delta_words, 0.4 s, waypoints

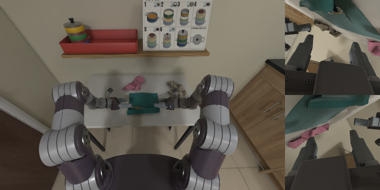R 112 609 471, -83 43 35, -50 -30 -81, 63. L -110 609 470, 83 44 35, -50 30 81, 70. Base. Head 0 48. Camera 690, 0 74 67, 100 0 0

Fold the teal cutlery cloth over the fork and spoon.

R left 12 down 8 near 10 tipaway 8 ccw 15 tipright 2 L right 10 down 7 near 8 tipaway 7 cw 15 tipleft 2 open 4 B500500500
